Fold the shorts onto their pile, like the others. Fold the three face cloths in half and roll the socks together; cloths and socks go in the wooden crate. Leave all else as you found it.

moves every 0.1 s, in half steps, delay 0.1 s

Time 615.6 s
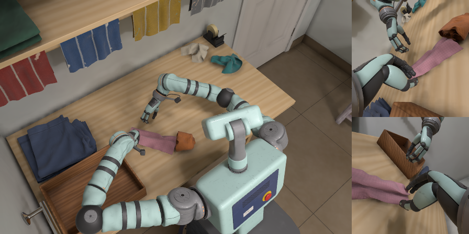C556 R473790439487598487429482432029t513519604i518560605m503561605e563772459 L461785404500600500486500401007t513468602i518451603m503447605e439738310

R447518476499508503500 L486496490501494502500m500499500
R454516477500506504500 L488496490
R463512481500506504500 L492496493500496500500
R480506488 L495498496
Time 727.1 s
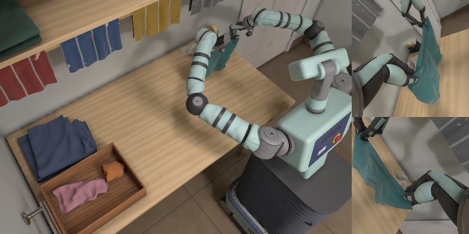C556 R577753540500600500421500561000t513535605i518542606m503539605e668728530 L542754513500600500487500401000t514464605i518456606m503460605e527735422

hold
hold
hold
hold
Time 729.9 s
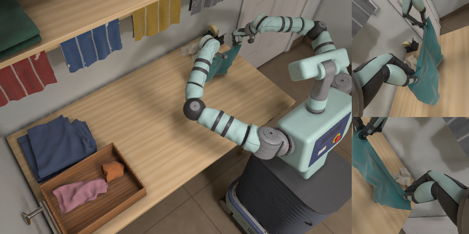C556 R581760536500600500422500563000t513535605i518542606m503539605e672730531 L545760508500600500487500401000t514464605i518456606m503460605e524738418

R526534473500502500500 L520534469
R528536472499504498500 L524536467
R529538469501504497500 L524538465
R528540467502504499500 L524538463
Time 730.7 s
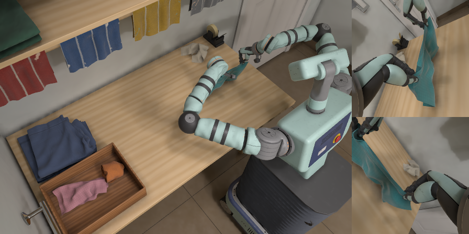C556 R591777522500600500426500567000t513536605i518542606m503539605e679735533 L556777495500600501488501401000t514464605i518456606m503460605e519746407

R531540464502502499500 L527542461
R531540464501504497500 L527540461
R530538466 L526538464
R530538466500502500500 L524538465
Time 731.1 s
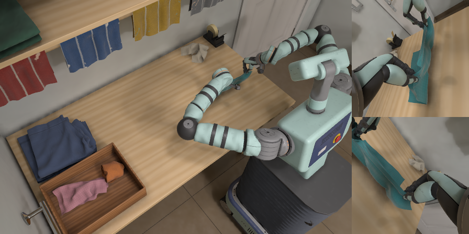C556 R597786514500600501427500569000t513536605i518542606m503539605e681738533 L562786487500600501488501401000t514464605i518456606m503460605e518750402

R530538466500502500500 L524538465
R528536467499504498500 L524534465
R527532470 L524532467
R527530470502504499500 L522532468
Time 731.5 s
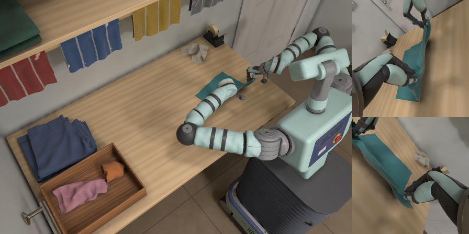C556 R603795507500600500429500570000t513536605i518542606m503539605e681742533 L567795479500600501488501401000t514464605i518456606m503460605e517754398

R525528471502504499500 L521530471
R523526475499504498500 L519526472
R522524477 L517524473
R520522478502502499500 L515520476
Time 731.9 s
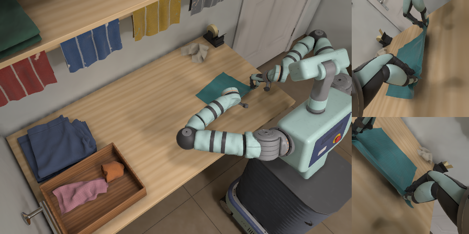C556 R608801501500600500431500572000t513536605i518542606m503539605e679745533 L572802473500600501488501401000t514464605i518456606m503460605e518758396

R517518480502504499500 L512518480
R511510487 L507510487
hold
hold
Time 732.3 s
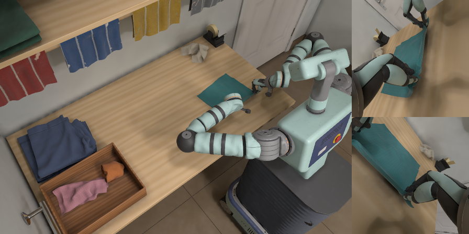C556 R610805497500600501432500574000t513536605i518542606m503539605e676748533 L575805469500600500488500401000t514464605i518456606m503460605e518761395

hold
hold
R504500498504498503500e511542499 L501500497
R504502498507498505500e521584496 L503504496
R493504481508492507500e514650475 L503504496
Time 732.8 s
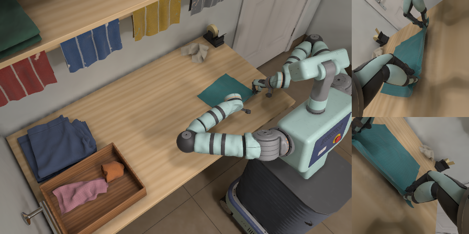C556 R610806496499600502432498573000t513536605i518542606m503539605e677752533 L575806469500600500488500401000t514464605i518456606m503460605e518762395

R485498472510488511500e513726430 L501502497501498502500
R504500500507502510500e535748380 L503504496
R522506520507512505500e533724334 L505508493502498499500
R519506515505510502500e510644359 L505510493503496501500
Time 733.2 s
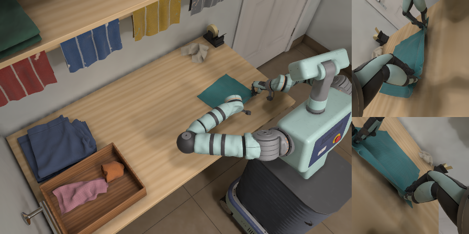C556 R609806495493600506430490571000t513536605i518542605m503539605e681793519 L575807469500600501489501401000t514464605i518456606m503460605e518763395

Re501552436 L503506494503496501500
hold
hold
hold
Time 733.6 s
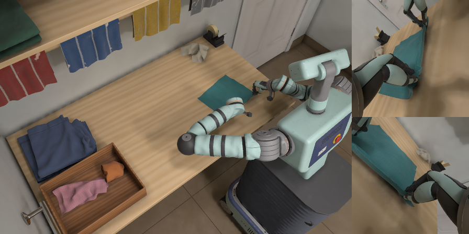C556 R611807496493599508433489573000t513536605i518542605m503539605e683812501 L576809468500600503491503400000t514464605i518456606m503460605e518765394

R502496499500500500500 L502496499500500500500
hold
hold
hold
R502496499500500500500 L502496499
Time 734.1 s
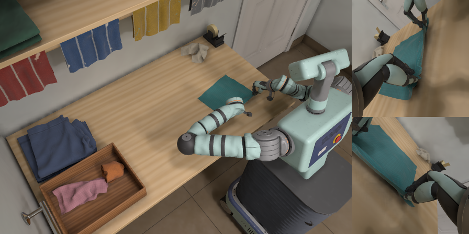C556 R610807496493599507433490573000t513536605i518542605m503539605e682812501 L576808468500600503491503400000t514464605i518456606m503460605e518765394

hold
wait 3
Rt504529484i497480489m501492495 Lt502472485i497520490m501506496
Rt501510494i499497498m500505499 Lt500496497i499500499m500489501
Rt500488500i501513500m500520502 Lt498523500i500478500m500476501
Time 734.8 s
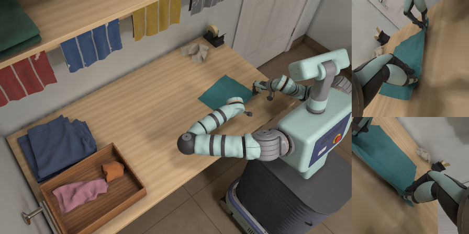C556 R610807496492599507433490573000t513536605i518542605m503539605e682812501 L576808468500600503491503400000t514464605i518456606m503460605e518765394

Rt499481501i499517500m500517501 Lt499529500i500473499m500473500
Rt499478501i499517499m500516500 Lt499531499i499475498m502480499
Rt499488500i499510499m500508499 L502498499t500516499i499486499m501487499
Rt500496500i500503500 Lt500506500i500495500
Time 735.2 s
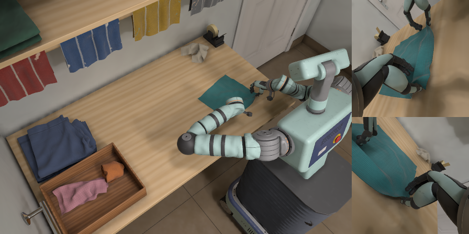C556 R611807496493599507433490573023t513521605i518558606m503557606e682812501 L576808468500600503491503400044t513489605i518432606m503433605e518765394

Li500499500
Rt500501500 Lt500499500
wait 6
R502496499502500499500 L503498501
hold
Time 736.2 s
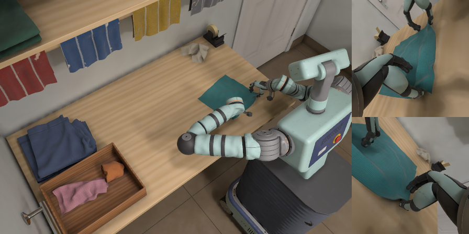C556 R610807496493599507433490573031t513518605i518561606m503561605e682812501 L576808468500600503491503400055t513494604i518427605m503427605e518765394

R502498499502500499500 L502498499498500501500
hold
L502496499
hold
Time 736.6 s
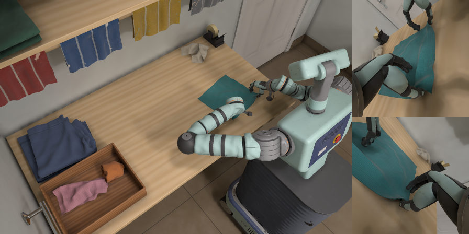C556 R611807496493599508433489573031t513518605i518561606m503561605e682812500 L576809468500600502491502400055t513494604i518427605m503427605e518765395

R504494498t500494500i500506500m500506500e499504494
R504492500t500491500i500509500m500508500e497516477
R504492500m500507500e491524462
R504492498e487528453
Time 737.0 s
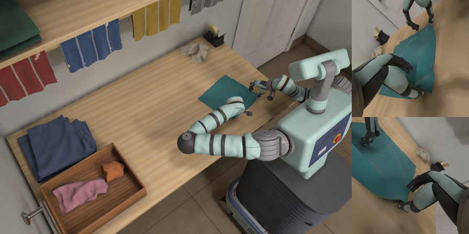C556 R611806498493599509433489573043t513512605i518567606m503567605e682814498 L577808469500600502491502400055t513494604i518427605m503427605e518765395

R500494500502500499500
hold
hold
hold
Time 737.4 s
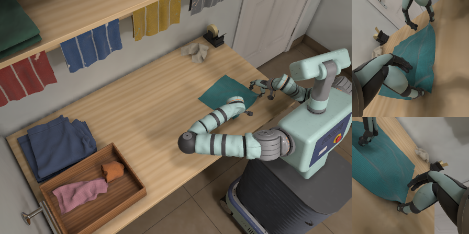C556 R612806498493599509433489573048t513509605i518570606m503569605e682814498 L577808469500600502491502400055t513494604i518427605m503427605e518765395

hold
R498496496 L498496496
Re503488519
Re505482527
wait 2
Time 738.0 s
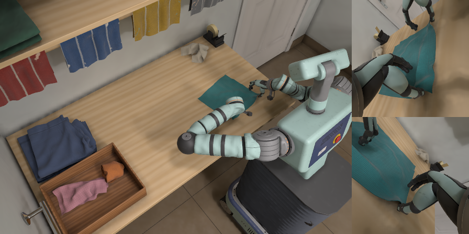C556 R611806497494599509433489573048t513509605i518570606m503569605e682812500 L576808468500600502491502400055t513494604i518427605m503427605e518765395

hold
hold
hold
R502492499 L502494499
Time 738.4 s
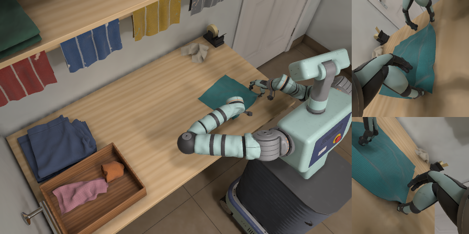C556 R611806497493599509433489573048t513509605i518570606m503569605e682812500 L576808468500600502491502400055t513494604i518427605m503427605e518765395

R501478497e503480496 L502478499e506488495
R503460496501500502500e513450502 L502460499501500502500e511472487
R503448494e518432509 L503452496e515460485
R504454495e518432509 L504458495e515462485
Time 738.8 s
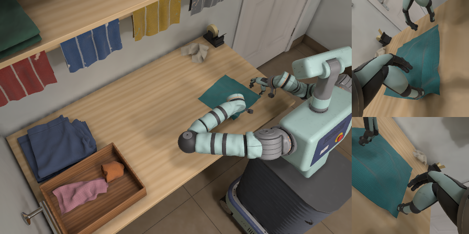C556 R611800498493599510433488573048t513509605i518570606m503569605e683808500 L576802468499600502491502400055t513494604i518427605m503427605e519761394

R502466499e521438509 L502468499e514468488
R501484502499500498500e515460508 L499484503499500498500e510486493
R499498503 L501498502
hold
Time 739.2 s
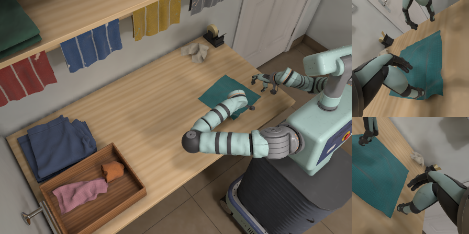C556 R612795497494599510433489573048t513509605i518570606m503569605e687795501 L576797468500600502491502400055t513494604i518427605m503427605e522754391

hold
hold
hold
R503496496e505480522
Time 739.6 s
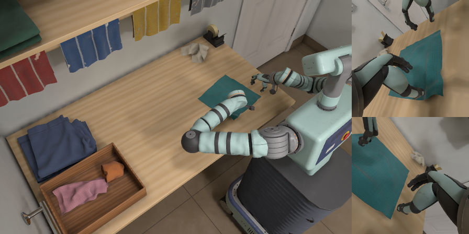C556 R611795498494599510433489573048t513509605i518570606m503569605e687795501 L576797468500600502491502400055t513494604i518427605m503427605e522755391

Re508444559
Re508416579
Re504404577
Re499398568
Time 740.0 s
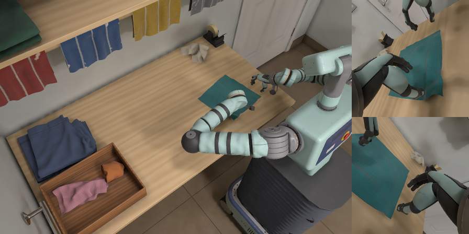C556 R611795497494599510433488573048t513509605i518570606m503569605e688785512 L576797468500600502491502400055t513494604i518427605m503427605e522755391

R501494497e494396557
Re488398547
Re491428530
R502496499
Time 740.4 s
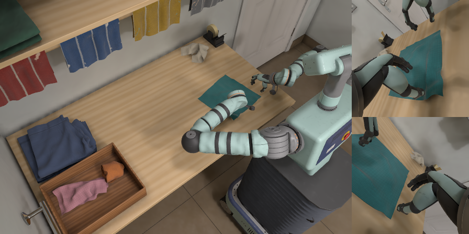C556 R611795497493599510433488573048t513509605i518570606m503569605e686762524 L577797468500600502491502400055t513494604i518427605m503427605e522755391

hold
hold
R496496502498498501500t500504500i500498500m500497500 L496496500500490500500t500497500i500504500m500503500
R490496507t500506500i500495500m500495500 L490496503500482500500t500491500i500509500m500508500
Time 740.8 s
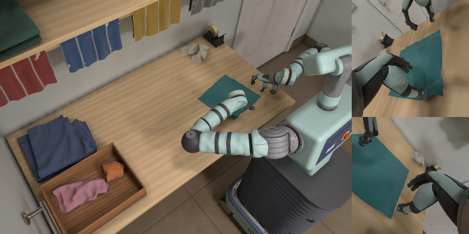C556 R611795498493599509433489573048t513509605i518570606m503569605e686759526 L576797468500600502492502400054t513494604i518427605m503427605e522755391

R487498509499498498500m500495500 L488498504500476500500t500498500i500502500m500502500
R485498510497496499500t500505500i500495500m500495500 L486498503500472500500t500490499i500506500m500503500
R482498514497496499500m500499500 L484498504500470500500t500499500i500502500m500502500
R481498515497496499500t501514497i499491498m500495499 L483498507500466500500t500496500i500505500m500505500
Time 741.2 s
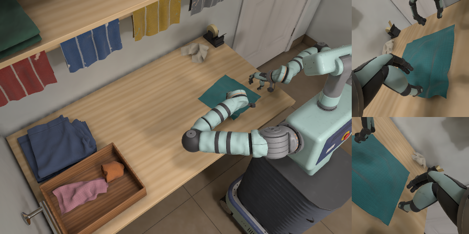C556 R608795500494600507431491572036t513515605i518564606m503563605e686758526 L573797469500600502511502401041t513486604i518434605m503432605e523755392

R479500516497496499500t500501500i500498500m500499500 L483498507500464500500t500497500i500504500m500505500
R479502516497496499500t501511498i500492499m500495499 L480498506500464500500t500499500i500501500m500502500
R479502516497496499500t499495501i500503501m500501501 L480500506498462501500t501486497i500509498m500504499
R477504516497496499500 L480502506498462501500t500499500i500501500m500502500
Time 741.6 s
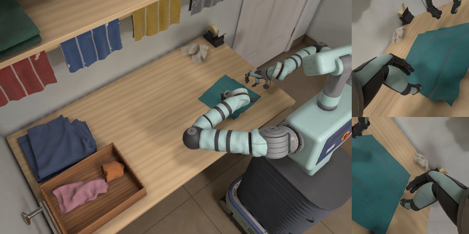C556 R603796504495600505429493570022t513524603i518557605m503560605e685758526 L569798471500600501538501408034t513484604i518437605m503436605e524756396

R477504516497496499500 L481502507501464502500t500493499i500505499m500503499
R479506516499496498500 L483502507501466502500t499505501i500497501m500500501
R481514515498496496500 L485510506500468500500
R482522514496496497500 L487518505500472500500
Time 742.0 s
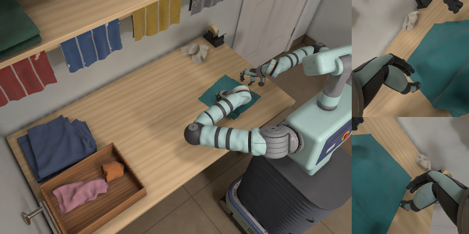C556 R598798508497600503426496567031t512518604i517562606m503562606e683758526 L564799473499600501562501421027t513480604i518441605m503439605e525757401

R484526513496498497500 L488522504500476500500
R487524509496498497500 L490520503500480500500
R493514504 L494512501501488502500
hold
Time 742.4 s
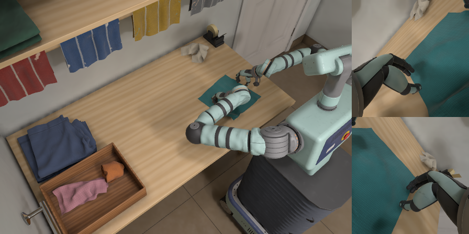C556 R594804511499600500425500566032t512518604i517562606m503562606e681761525 L561804474500600501574501433031t513483604i518439605m503438606e527760404

hold
hold
hold
R500506500 L500506500
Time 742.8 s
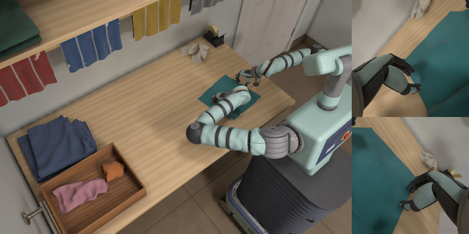C556 R594804511499600500425499566032t512518604i517562606m503562606e681761525 L561804474499600501575501434031t513483604i518439605m503438606e527760404

R500514500502500499500 L500514500497500499500
R501518497 L500518500
R501516497 L498516501
R501508497 L500508500
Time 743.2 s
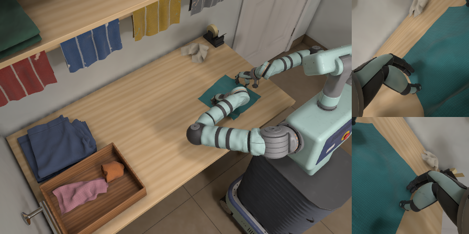C556 R594808511500600501425499566032t512518604i517562606m503562606e681763524 L561808475500600500575500434031t513483604i518439605m503438606e528762404

hold
hold
R501498497
R501504497
R500508500
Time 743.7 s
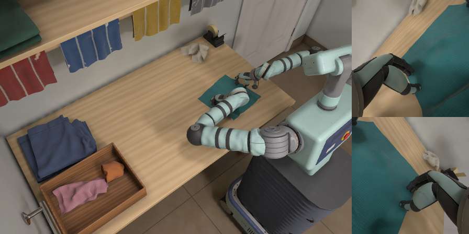C556 R594809511499600501425499566032t512518604i517562606m503562606e681764524 L561809475499600500575500434031t513483604i518439605m503438606e528763404

R500508500
R502506499
R504504498
Rt501499500
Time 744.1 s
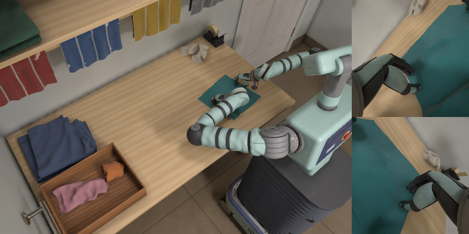C556 R594811511499600501425499566032t512518604i517562606m503562605e681765523 L561809475499600500575500434031t513483604i518439605m503438606e528763404

hold
hold
Ri500499500
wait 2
L502500499
Rm500500499 L502504499
Rt501498501i501500499
